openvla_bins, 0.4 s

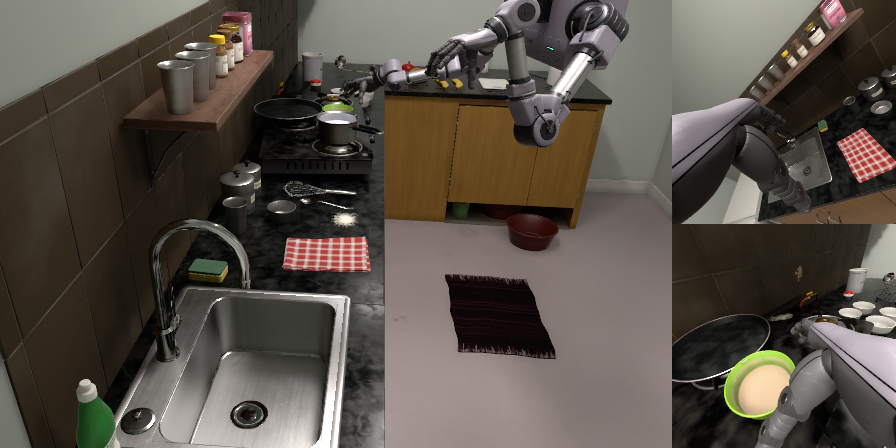R 61 -533 2498, -61 79 9, -45 -43 78, 96, tips 15 -36 109, 29 132 105, 5 130 108, -19 131 104, -45 123 84. L 286 -364 1454, -31 91 29, 94 24 24, 96, tips 15 12 123, 26 -105 124, 5 -106 125, -16 -106 122, -40 -102 103. Base. Camera 1762, 2 -88 -47

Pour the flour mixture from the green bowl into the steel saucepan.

123 133 130 128 130 129 255 128 128 128 128 128 128 128 128 128 127 128 127 128 128 128 128 128 128 128 128 128 255 128 128 128 128 128 128 128 128 128 128 128 128 128 128 128 128 128 128
